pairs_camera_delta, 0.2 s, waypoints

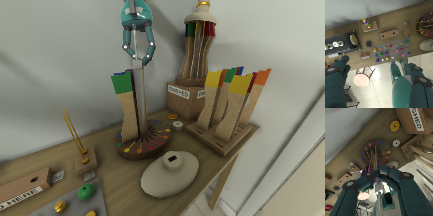R -65 -149 338, 7 96 27, 100 -7 -3, 0, tips 0 -8 145, 12 7 146, -12 7 146. L -380 -75 -12, 0 89 46, 95 -15 29, 126, tips 0 75 145, 12 -74 147, -12 -74 147. Base. Head -19 27. Camera 1055, 0 -89 -45

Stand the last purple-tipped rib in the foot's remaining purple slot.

R: position x=+2 y=+0 z=+2 grip=+1 thumb thumb_x=+0 thumb_y=+19 thumb_z=-11 index index_x=+0 index_y=-15 index_z=-7 middle middle_x=+0 middle_y=-16 middle_z=-8 | L: position x=+0 y=+0 z=+0 rotation rx=-0.6 ry=+0.0 rz=+0.1 | base forward=+0 left=+1 turn_left=+0.0 | head pan=+0.1 tilt=-0.1
